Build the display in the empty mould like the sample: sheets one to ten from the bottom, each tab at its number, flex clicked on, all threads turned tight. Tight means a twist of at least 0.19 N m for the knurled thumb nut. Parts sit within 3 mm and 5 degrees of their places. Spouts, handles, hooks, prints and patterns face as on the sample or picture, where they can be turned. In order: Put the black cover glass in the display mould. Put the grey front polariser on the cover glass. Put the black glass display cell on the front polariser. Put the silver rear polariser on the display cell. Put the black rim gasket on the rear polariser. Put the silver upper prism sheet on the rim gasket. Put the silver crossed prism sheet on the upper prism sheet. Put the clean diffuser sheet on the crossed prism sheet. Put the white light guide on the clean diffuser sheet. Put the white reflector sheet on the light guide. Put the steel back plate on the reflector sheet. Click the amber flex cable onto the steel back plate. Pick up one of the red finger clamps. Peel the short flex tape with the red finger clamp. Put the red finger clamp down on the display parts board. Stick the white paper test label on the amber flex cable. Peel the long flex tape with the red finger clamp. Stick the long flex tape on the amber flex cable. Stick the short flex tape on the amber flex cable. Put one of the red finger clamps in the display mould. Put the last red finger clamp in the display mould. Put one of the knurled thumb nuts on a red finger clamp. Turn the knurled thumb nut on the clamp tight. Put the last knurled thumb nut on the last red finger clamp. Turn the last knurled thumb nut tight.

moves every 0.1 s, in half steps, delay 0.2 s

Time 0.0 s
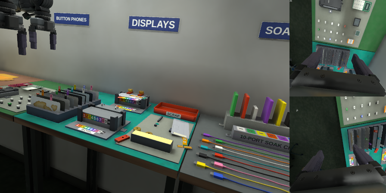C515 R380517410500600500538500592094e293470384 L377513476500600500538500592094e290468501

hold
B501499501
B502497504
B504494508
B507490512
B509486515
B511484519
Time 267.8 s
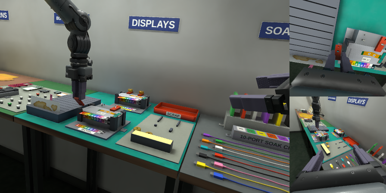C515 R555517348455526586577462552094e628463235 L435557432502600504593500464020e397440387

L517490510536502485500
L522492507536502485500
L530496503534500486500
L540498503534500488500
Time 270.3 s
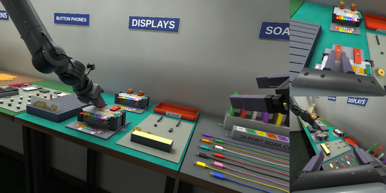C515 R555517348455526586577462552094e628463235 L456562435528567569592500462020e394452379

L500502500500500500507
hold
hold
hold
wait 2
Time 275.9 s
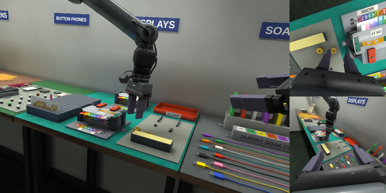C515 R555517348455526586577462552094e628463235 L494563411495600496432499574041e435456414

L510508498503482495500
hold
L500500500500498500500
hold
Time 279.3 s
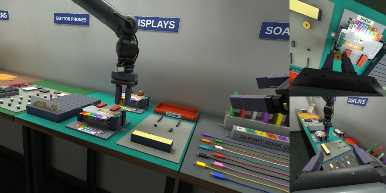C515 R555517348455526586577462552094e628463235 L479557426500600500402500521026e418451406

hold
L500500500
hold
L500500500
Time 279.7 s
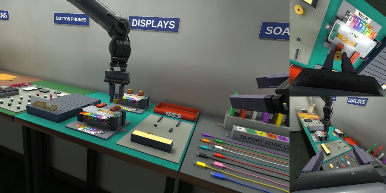C515 R555517348455526586577462552094e628463235 L473557431500600501400500510026e415451404

hold
hold
L500508500
L500516500498498500500
L502518500
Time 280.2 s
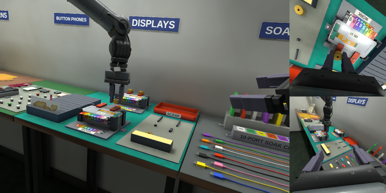C515 R555517348455526586577462552094e628463235 L473558431500600501400500510026e416451404

L502512500500500500500
L500506500
hold
hold
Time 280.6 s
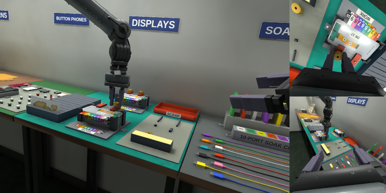C515 R555517348455526586577462552094e628463235 L473561431500600500400500509026e417453404

hold
L502498500500546500500e504486507
L502498500500592498500
L502498500500606498500
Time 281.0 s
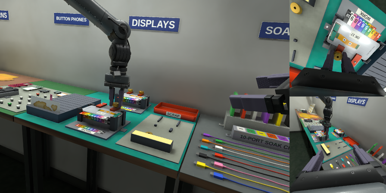C515 R555517348455526586577462552094e628463235 L473561431500600500401500514026e417453404

L502498500500606500500
L502498500498606500500e506484509
L502498500498608500500
L502498500498608500500
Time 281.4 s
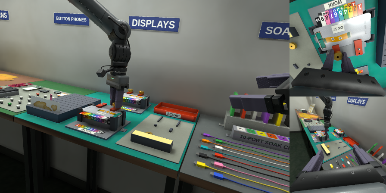C515 R555517348455526586577462552094e628463235 L473561431500600500441500581026e418450406

L502498500498608500500e511486510
L502498500498608500500
L502498500498606500500e509480510
L502498500498606500500
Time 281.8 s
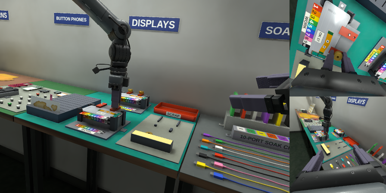C515 R555517348455526586577462552094e628463235 L473561431500600500520500598026e419447407

L502498500498608500500
L502498500500608500500
L502498500500606500500e505496503
L502498500498606500500e500502500
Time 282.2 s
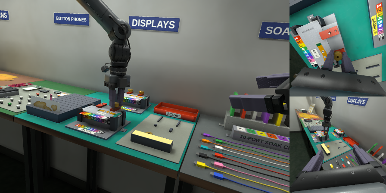C515 R555517348455526586577462552094e628463235 L473561431500600500579500561026e421444409

L502498500500608500500
L502498500500608500500e502500501
L502498500500606500500e500506498
L502498500500606500500
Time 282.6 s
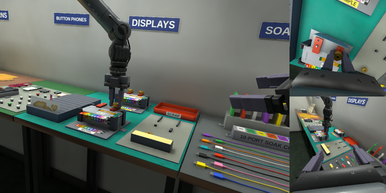C515 R555517348455526586577462552094e628463235 L473561431500600500599500484026e421443409

L502498500500600500510e502506500
L502498500500562500506
hold
hold
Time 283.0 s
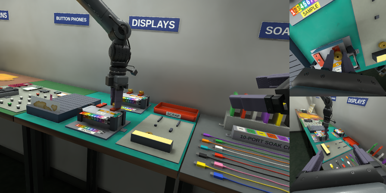C515 R555517348455526586577462552094e628463235 L473561431500600500557500418026e421444409

L498500500500500500500
L498502500
L500504502
L510504506
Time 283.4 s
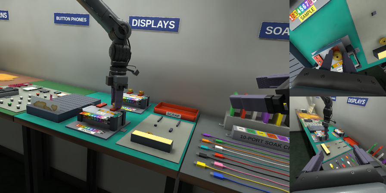C515 R555517348455526586577462552094e628463235 L473561431500600500549500413032e421444409

L519502510
L513500513
L499500513
L474500494
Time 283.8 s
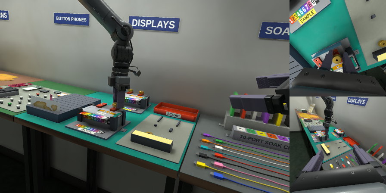C515 R555517348455526586577462552094e628463235 L476562433500600500550500413032e423445410

L456498478
L467498473500500502500
L495500481
L532500503
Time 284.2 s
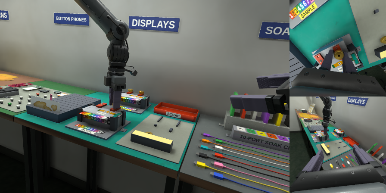C515 R556517348455526586577462552094e628463235 L472562431501600500550499413033e419444408

L546500522
L535500525
L504500517
L468500497
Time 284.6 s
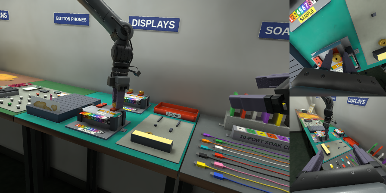C515 R555517348455526586577462552094e628463235 L475562432499600500550500413033e422445410

L454500478
L467500475
L497500480
L532500503
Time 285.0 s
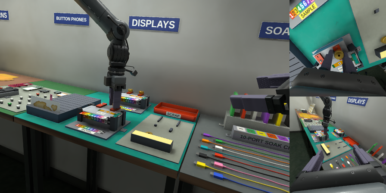C515 R555517348455526586577462552094e628463235 L470562430500600500550500413032e419444408

L546500522
L535500525
L504500517
L468500497
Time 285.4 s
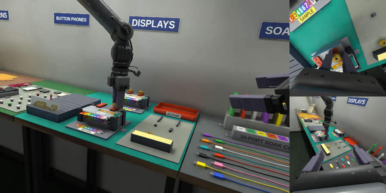C515 R555517348455526586577462552094e628463235 L475562432500600500550500413033e422445410

L454500478
L467500475
L498498482
L532500503
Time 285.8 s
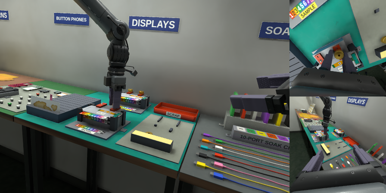C515 R555517348455526586577462552094e628463235 L470562430500600500550500413032e419445408

L548500521
L535500525
L504500517
L468500497
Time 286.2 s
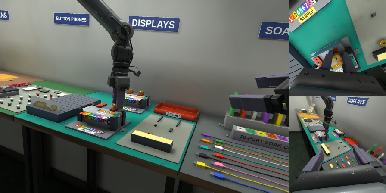C515 R555517348455526586577462552094e628463235 L476562432500600500550500413032e422446410

L454500478e464490478
L467500473e471490482
L498500482
L532500503
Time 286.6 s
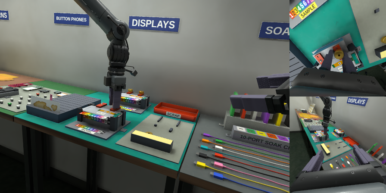C515 R555517348455526586577462552094e628463235 L470562430500600500550500413032e419445408

L548500521
L535500525
L504500517
L468500497
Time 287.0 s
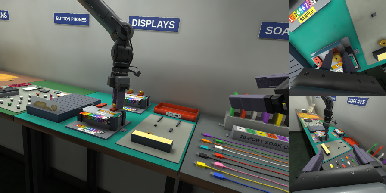C515 R555517348455526586577462552094e628463235 L476562432500600500550500413033e422445410

L454498478
L467498475
L498500482
L532502503
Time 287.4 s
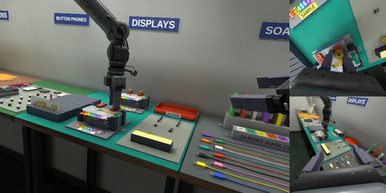C515 R556517348455526586577462552094e628463235 L471562431500600500550500413032e419445408

L548500521
L535500525
L504500517
L468500497
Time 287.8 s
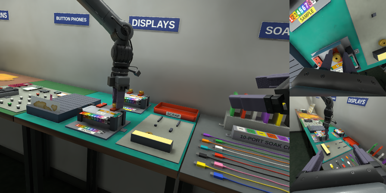C515 R555517348455526586577462552094e628463235 L476562432500600500550500413033e422445410

L454500478
L467498475
L498498482e493492498
L532500503
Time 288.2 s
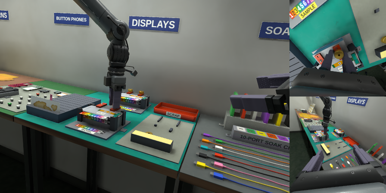C515 R555517348455526586577462552094e628463235 L470562430500600500550500413032e419445408

L548500521
L535500525
L504500517
L468500497
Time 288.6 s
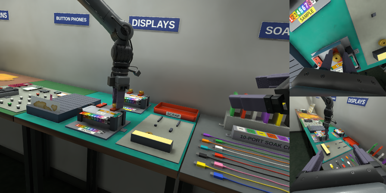C515 R555517348455526586577462552094e628463235 L476562432500600500550500413032e422445410

L454500478
L467500475
L495500479
L507500488
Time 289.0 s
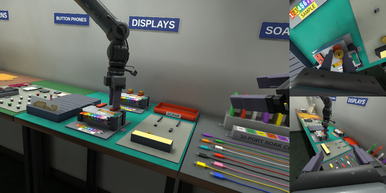C515 R555517348455526586577462552094e628463235 L470562430500600500550500413032e419444408

hold
hold
hold
L529500509
L549500523
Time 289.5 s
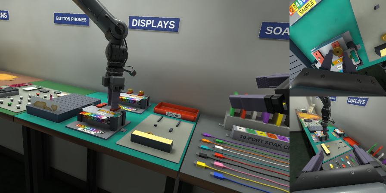C515 R555517348455526586577462552094e628463235 L470562429500600500550500413033e418445407

L540500527
L507500519
L468500497
L453500476
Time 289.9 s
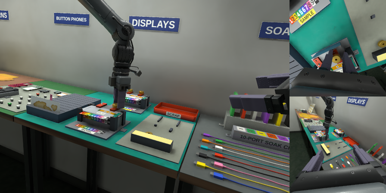C515 R556517348455526586577462552094e628463235 L477562433500600500550500413032e423445410

L464500472
L495500481
L534500504
L549500523
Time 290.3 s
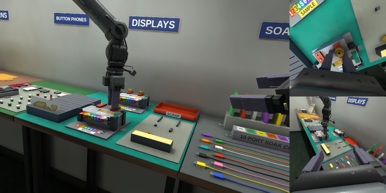C515 R555517348455526586577462552094e628463235 L470562430500600500550500413032e418445407

L537500526e534496523
L507500519
L468500497
L451500477
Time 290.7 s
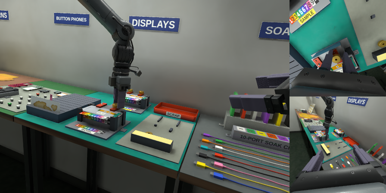C515 R555517348455526586577462552094e628463235 L477562433500600500550500413032e423445411

L465500474
L498500482
L534500504
L548500521
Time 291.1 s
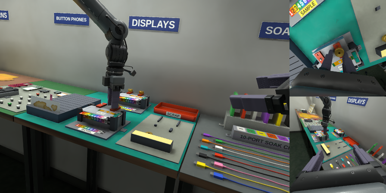C515 R555517348455526586577462552094e628463235 L470562430500600500550500413032e418444407

L537500526
L509500519
L468500497
L452500479
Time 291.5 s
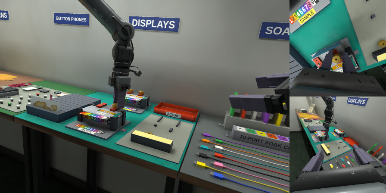C515 R555517348455526586577462552094e628463235 L476562433500600500550500413032e423445411

L464500472
L495500481
L532500505
L546500520
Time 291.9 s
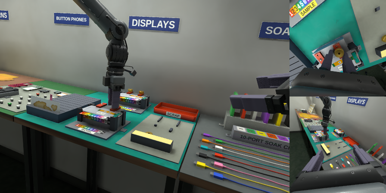C515 R555517348455526586577462552094e628463235 L470562430500600500550500413032e418444407

L526500514
L496500501
L485500496
hold
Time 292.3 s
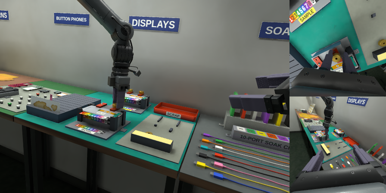C515 R555517348455526586577462552094e628463235 L475562432500600500550500413032e422445410

hold
hold
hold
hold
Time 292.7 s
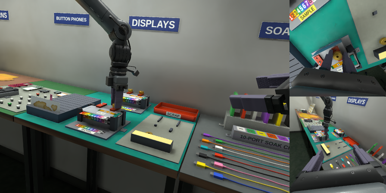C515 R555517348455526586577462552094e628463235 L473562431500600500549500413032e421445409

L500500500500500500467
hold
hold
hold
hold
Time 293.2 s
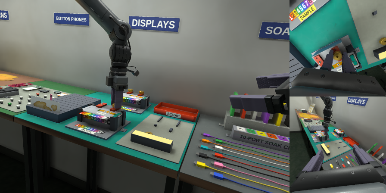C515 R555517348455526586577462552094e628463235 L473562431500600500549500413030e421445409

hold
L500500498500522500500
L500500500500564500500
L500500500500572500500
L500500500500540500500
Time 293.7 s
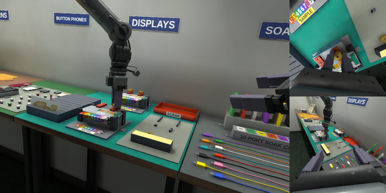C515 R555517348455526586577462552094e628463235 L473562431500600500538500407026e421445409

hold
hold
L500500500500504500512
hold
